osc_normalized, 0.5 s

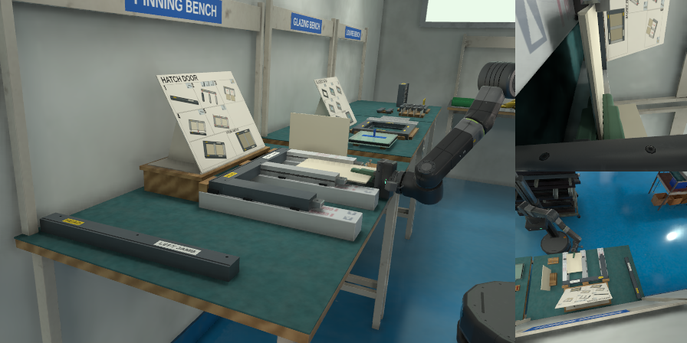R 672 481 843, 98 -18 1, -1 0 100, 4. Base. Camera 400 1771 1202, 41 -87 -28, -90 -44 4

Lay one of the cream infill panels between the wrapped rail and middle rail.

[0.418, 0.000, -0.005, 0.000, 0.000, 0.000, 0.99, 0.000, 0.000, 0.000]
